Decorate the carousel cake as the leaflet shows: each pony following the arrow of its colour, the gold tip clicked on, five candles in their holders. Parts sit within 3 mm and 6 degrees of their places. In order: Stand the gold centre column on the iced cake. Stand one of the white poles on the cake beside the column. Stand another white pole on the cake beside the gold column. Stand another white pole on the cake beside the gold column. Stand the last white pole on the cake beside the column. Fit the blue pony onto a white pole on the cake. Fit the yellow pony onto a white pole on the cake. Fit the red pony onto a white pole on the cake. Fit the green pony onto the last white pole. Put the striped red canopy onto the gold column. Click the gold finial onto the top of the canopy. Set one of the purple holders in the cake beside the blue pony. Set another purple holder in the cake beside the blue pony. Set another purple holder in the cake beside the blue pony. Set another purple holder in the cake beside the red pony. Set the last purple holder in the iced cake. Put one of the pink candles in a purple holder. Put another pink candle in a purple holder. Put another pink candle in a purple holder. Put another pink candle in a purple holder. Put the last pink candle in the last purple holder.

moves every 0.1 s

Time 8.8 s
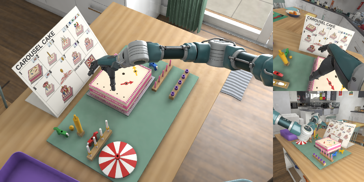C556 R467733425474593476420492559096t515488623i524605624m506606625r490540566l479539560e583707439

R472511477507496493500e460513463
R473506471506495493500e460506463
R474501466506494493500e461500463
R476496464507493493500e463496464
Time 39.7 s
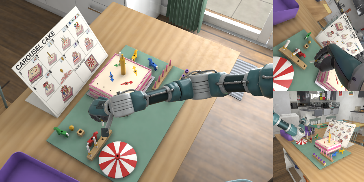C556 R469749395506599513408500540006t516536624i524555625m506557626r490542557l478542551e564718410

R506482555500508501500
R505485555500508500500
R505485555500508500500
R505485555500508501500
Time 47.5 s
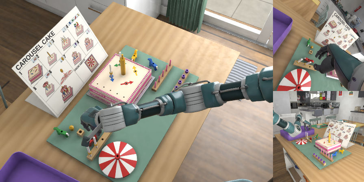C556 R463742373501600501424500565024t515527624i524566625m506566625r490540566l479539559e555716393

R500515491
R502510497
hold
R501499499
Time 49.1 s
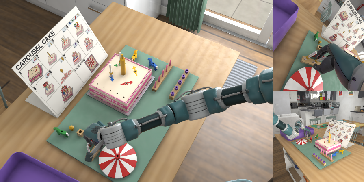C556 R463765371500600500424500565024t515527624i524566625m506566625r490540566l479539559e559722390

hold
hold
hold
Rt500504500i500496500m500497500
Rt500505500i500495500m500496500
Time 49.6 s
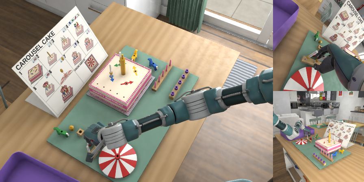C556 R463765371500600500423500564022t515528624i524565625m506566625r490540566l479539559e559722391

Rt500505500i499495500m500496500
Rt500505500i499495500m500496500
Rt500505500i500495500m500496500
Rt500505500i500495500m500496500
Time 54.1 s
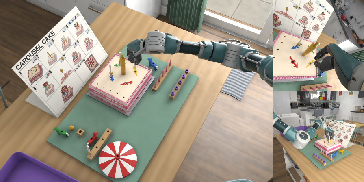C556 R501745461499600501436498577005t515537624i524556625m506559625r490543556l478542551e600713441

R501502499
hold
R501499499
hold
R502500498499500500500
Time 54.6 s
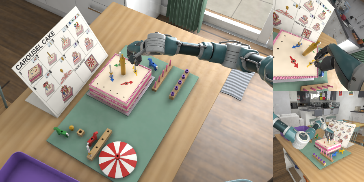C556 R501746461499600501436498577005t515537624i524556625m506559625r490543556l478542551e600713441

R502501498
R502503499
R501504499
R501503499
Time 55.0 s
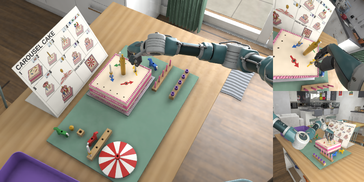C556 R501747461499600500436499577005t515537624i524556625m506559625r490543556l478542551e601714441

R501502499
R501502499
R501502499
R501502499
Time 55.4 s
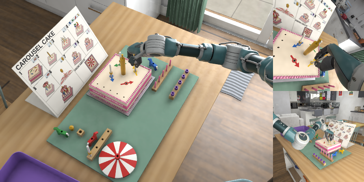C556 R501749461499600500436499577005t515537624i524556625m506559625r490543556l478542551e601714440

R502502499t500510497
R502504499
R501504499
R501505499
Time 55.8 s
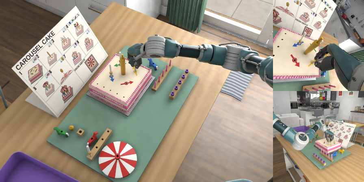C556 R501750461499600500436499577005t515537624i524555625m506558625r490543556l478542551e601715440

R501505499
R501505499
R501505499
R501505499
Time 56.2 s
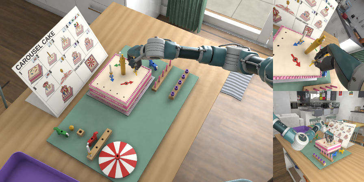C556 R501753460499600500436499577005t515537624i524555625m506558625r490543556l478542551e601716439

R502505499
R502504499
R501503499
R501503499
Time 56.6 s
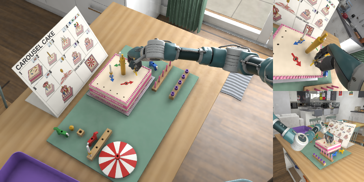C556 R501755460499600500436499577005t515537624i524555625m506559625r490543556l478542551e601717439

R501502499
hold
hold
Rt500506498i499497499m500497499
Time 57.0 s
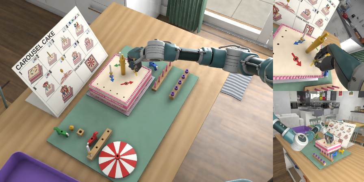C556 R501755460499600500436499577005t515537624i524555625m506558625r490543556l478542551e601717439

Rt500501500i500499500m500499500
Rt500499500i500501500m500501500
Rt500499500i500502500m500502500
R501500499t500498500i500503500m500502500
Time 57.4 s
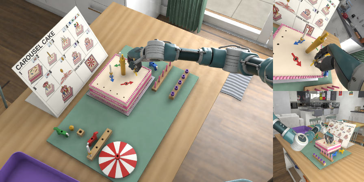C556 R501756460499600500436499577008t515535625i524557626m506560625r490543556l478542551e601717439

Rt500497500i500503500m500503500
Rt500493500i500509500m500508500r500498502l500499502
Rm500506500r500499504l500499503
Rm500503500r500498507l501498506
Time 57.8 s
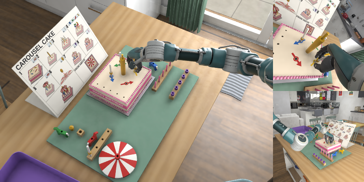C556 R501756460499600500436499577021t515529625i524564626m506567625r490542558l478541552e601717438

Rt500498500l501499503
R501494499r500500504
R501481499r500500502l500500502e498491506
R501465499r500500502
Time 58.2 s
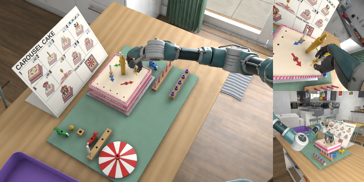C556 R501753460499600500436499577024t515528624i524566626m506566625r490541563l479540556e601716439

R501452499
R500447498r500500502l500500502
R500450497r500499501
R498461493r500499501
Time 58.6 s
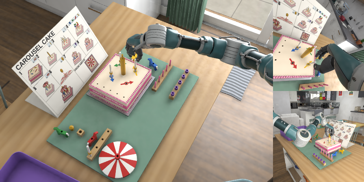C556 R501733460499600500436499577024t515528624i524566626m506566625r490541566l478540559e598709443

R495474485l501499501
R490487474
R484498462
R480505453e474506485
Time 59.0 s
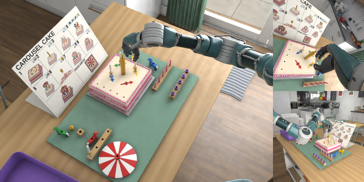C556 R497727451499600500436499577024t515528624i524566626m506566625r490540566l479539560e591708442

R478507448
R478507448
R478507447
R478508447
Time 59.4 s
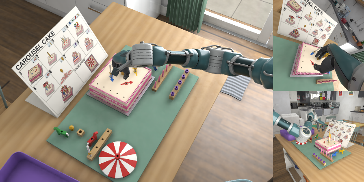C556 R487730429499600500436499577024t515528624i524566626m506566625r490540566l479539560e579712432

R478507447
R478507447
R478507448
R478508448
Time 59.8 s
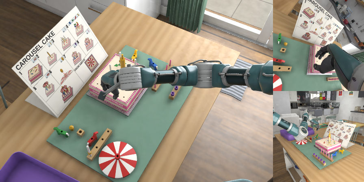C556 R477733407499600500436499577024t515528624i524566626m506566625r490540566l479539560e567715417

R478507448500500500500e473499464
R478507447
R478507448
R478507448
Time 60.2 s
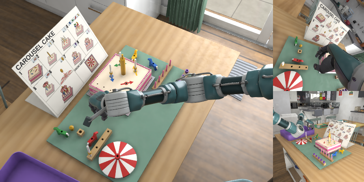C556 R468736386500600500436500577024t515528624i524566626m506566625r490540566l479539560e556715401

R478507449
R480508452
R484511460500500500500
R489513471
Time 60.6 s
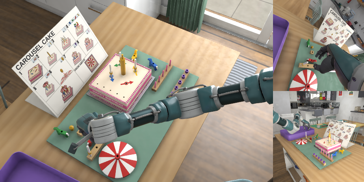C556 R459740366500600500436500577024t515528624i524566626m506566625r490540566l479539560e549711384

R494517483
R498515493
R501509498
hold
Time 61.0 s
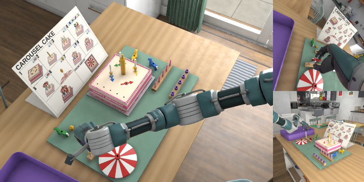C556 R457746362501600500436500577024t515528624i524566626m506566625r490540566l479539560e549711380

hold
R501512499
R501525499
R502534499
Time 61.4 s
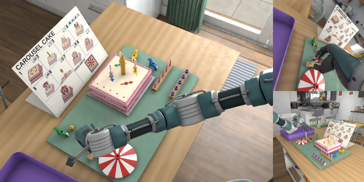C556 R457751362500600500436500577024t515528624i524566626m506566625r490540566l479539560e549712379

R502534499
R503530499
R502522499
R502512500
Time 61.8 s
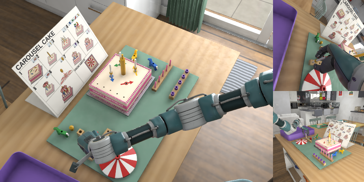C556 R457764362500600500436500577024t515528624i524566626m506566625r490540566l479539560e551715377

hold
hold
hold
R501499499t500505500i500494500m500495500
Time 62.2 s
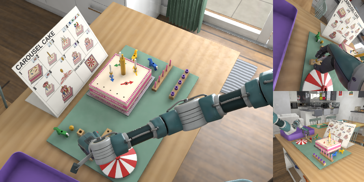C556 R457765362500600500436500577024t515528624i524566626m506566625r490540566l479539560e551715377

hold
Rt500505500i500494500m500495500
Rt500505500i500494500m500495500
Rt500505500i500494500m500495500
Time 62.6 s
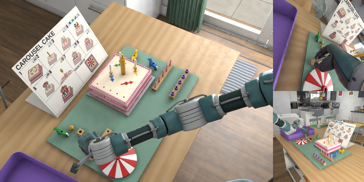C556 R457765362500600500436500577010t515534625i524558626m506560625r490540566l479539560e551715377

Rt500505500i500494500m500495500
Rt500500499i499493500m500500499
Rt500504499i499497499m500498499
Rt501509497i498496498m500496498r500501498l500500498
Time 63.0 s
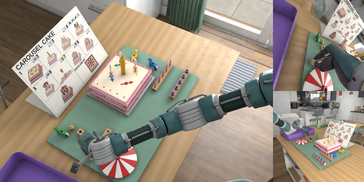C556 R457765362500600500436500577007t515535625i524554627m506559625r490540566l479539560e551715377

Rt501510497i499497497r500500497l500500497
hold
Rt501511497i499496497m499494498r500500497l501500497
Ri499495498r500500497
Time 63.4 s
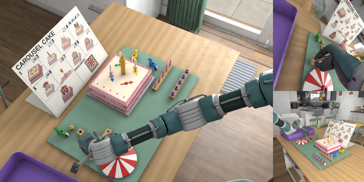C556 R457765362500600500436500577005t515536624i524555625m506558625r491540562l479539556e551715377

Rt501509498l501501498
Rm500494498r500500497l500500498
R501492499e497495504
R501479499t501511497r499500497l500500498
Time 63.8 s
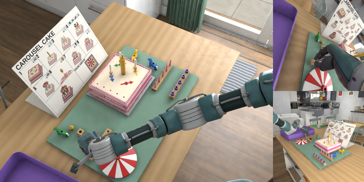C556 R457763362500600500436500577005t515536625i524554626m506558626r491540559l479539554e551715377

R503467504500502500500i498495498m500493497r499501498l500501498
R507465512500505500500
R512468525500509500500t501512496i498494498r500501499l500501499
R517475539500514500500t501513496m500492497r500501499l500501499
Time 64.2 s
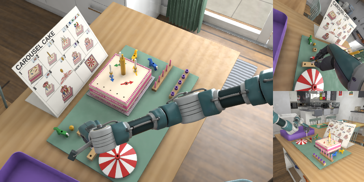C556 R460750369500600500443500582004t515537625i524554625m506558626r490541557l478541552e551714383

R521481548500518500500r500501499
R523487552501519500500i499495498r500501499l500501499
R523490552501520500500t500512496r500501499
R523493552501520499500
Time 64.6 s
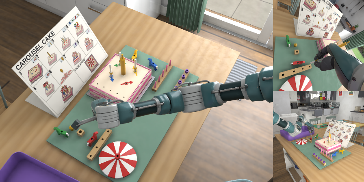C556 R469745391500600500468500595004t515537625i524553625m506558626r490542556l478542551e554716394

R523493552500520499500
R523493553500520500500e508497526
R523493553501520500500
R523493553501520500500t500509497i499497499m499493496r500501500
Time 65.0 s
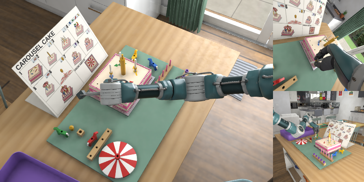C556 R478743413500600500496500600004t515537625i524553625m506558626r490542556l478542551e558715404

R523493552501519500500
R523494552501519500500m500493497e506503505
R522497549501519500500e503506496
R521503543500517499500e502503500
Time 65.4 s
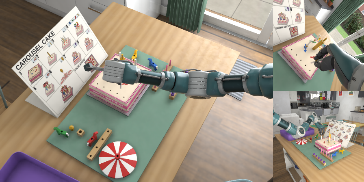C556 R486741434500600500523500597004t515536625i524554625m506558626r490543556l478542551e561716408

R517507535501513499500t500511497m500492497
R512510524501509500500t500512496i499496499m499492496
R507510512501505500500
hold
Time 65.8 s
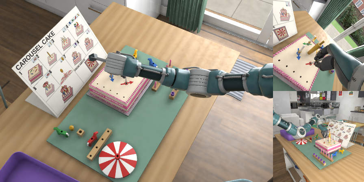C556 R490745444501600500534500594004t515537625i524554626m506558626r490543556l478542551e563717410

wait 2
R501499499
hold
R501500499
R501502498
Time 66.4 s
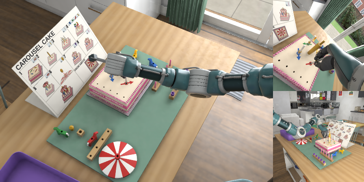C556 R490745443501600501534499594004t515537625i524554626m506558626r490543556l478542551e563717410

R501503499
R502503499
R502502499
R501502499
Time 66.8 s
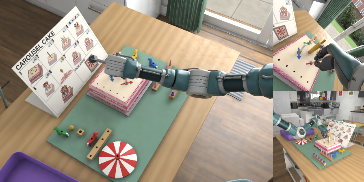C556 R490747443501600501534499594004t515537625i524554626m506558626r490543556l478542551e563717410

R501502499t499511496
R501502499
R502502499
R502502499
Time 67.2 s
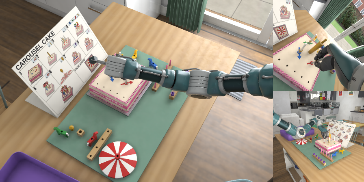C556 R490748443501600501534499594004t515537624i524553626m506558626r490543556l478542551e563718410

R501503499
R501504499
R501505499
R502506499t499512496m500491496
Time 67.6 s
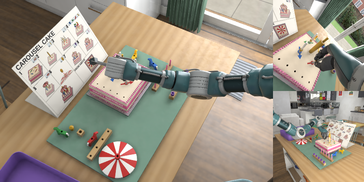C556 R490750443501600501534499594004t515537624i524553626m506558626r490543556l478542551e563718409

R501505499
R501505499
R501505499m500492496
R502505499
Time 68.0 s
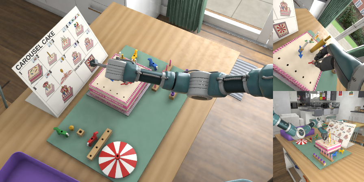C556 R490753443501600501534499594004t515537624i524553626m506558626r490543556l478542551e564719409

R502504499
R501503499
R501502499
R501502499
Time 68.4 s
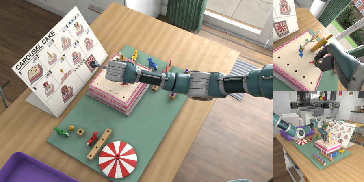C556 R490755443501600501534499594004t514537624i524553626m506558626r490543556l478542551e564719408

hold
hold
hold
hold
Rt500506498i500498499m500496498
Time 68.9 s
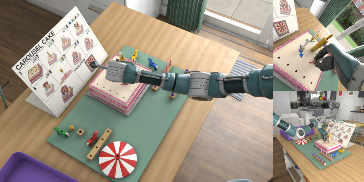C556 R490755443501600501534499594004t514537624i524553626m506558625r490543556l478542551e564719408

Rt500499500i500501500m500500501
Rm500501500
Rt500498500i500502500m500502500
Rt500498500i500503500m500502499
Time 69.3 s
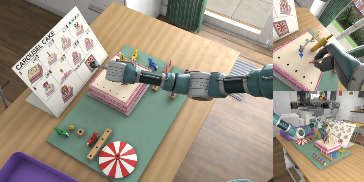C556 R490755443501600500534499594008t514534625i524555626m506561626r490543556l478542551e564719408

Rt500497500i500504500m500503500
Rt500492500i499513500m500509500r500500503l500499501
Rm500507500r500499504l501498505
Rt501495500i500508500m500504500r500496505l500498504
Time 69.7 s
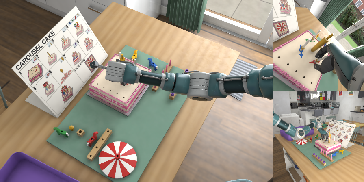C556 R490755443501600500534499594025t514527625i523567626m506568626r490542559l478540554e564719408

Rr500498505l501498504
Rm500499500r500500504l500499504
Rr500501503
R501491499r500500502l500501503
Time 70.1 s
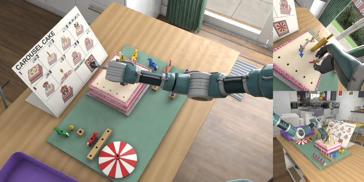C556 R490755443501600500534499594026t515526625i524567626m506567626r490541564l478539558e564719408

R501478499r500500502l501500502
R501464499
R501453499r500500501e487492491
R504453503499501501500e482495475
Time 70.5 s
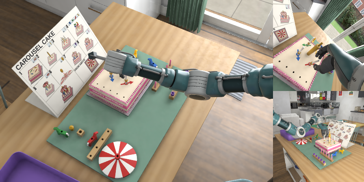C556 R490740444500600500534500594026t515526625i524567626m506567626r490541566l479539560e562717408

R509462507498503500500e482497470
R517477517498506500500e489497482
R524490527497509501500e497499497
R530500535496511503500e502501503
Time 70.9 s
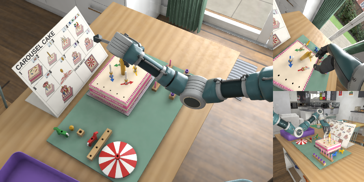C556 R497732452498600496543505590026t515526625i524567626m506567626r490541566l479539560e558716401

R533508539495512503500e501501501
R535511540495513503500e498498498
R536513540495514503500e495495499
R535514539496513504500e493492500
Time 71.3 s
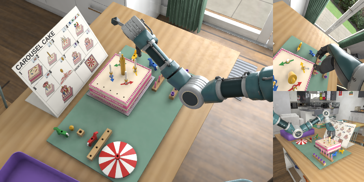C556 R511737469492599488559514580026t515526625i524567626m506567626r490541566l479539560e557716401

R534518538496512504500e497492507
R529525531497511503500
R523533524498508502500
R514538514499505501500
